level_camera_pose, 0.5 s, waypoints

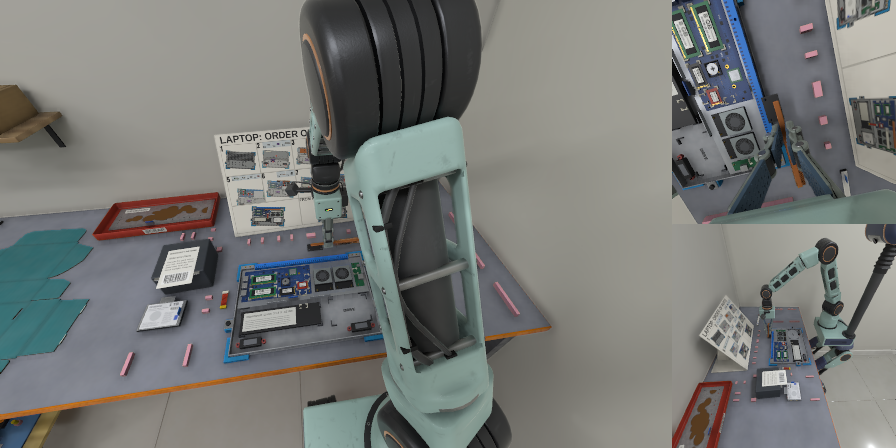R -23 521 479, 0 100 1, -15 -1 99, 8. Base. Camera 1383, 0 69 72, 100 0 0
R494630370500600501485499599008 B500500500

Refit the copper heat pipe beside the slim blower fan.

R480632355500600500485500599000
